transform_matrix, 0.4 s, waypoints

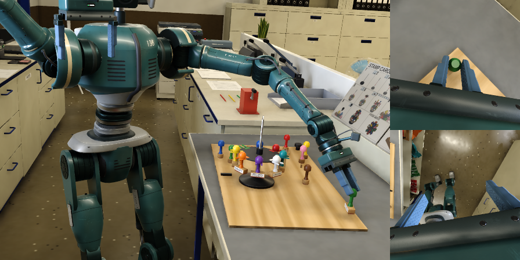R 389 -270 479, 0 0 -100, 0 -100 0, 110. L 700 408 101, 67 2 -74, 2 -100 -1, 23. Base. Camera 1334 -678 621, -75 58 -30, 60 80 5
right matrix: 1.000 0.000 -0.001 0.389 0.000 -1.000 0.001 -0.270 -0.001 -0.001 -1.000 0.479; gripper: 0.110
left matrix: 0.745 0.018 0.667 0.700 0.010 -1.000 0.016 0.408 0.667 -0.005 -0.745 0.101; gripper: 0.023
base: 0.000 0.000 0.000

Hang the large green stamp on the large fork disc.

right matrix: 1.000 0.000 0.000 0.388 0.000 -1.000 0.000 -0.269 0.000 0.000 -1.000 0.480
left matrix: 0.716 -0.262 0.647 0.564 -0.192 -0.965 -0.178 0.464 0.671 0.003 -0.741 0.164; gripper: 0.000
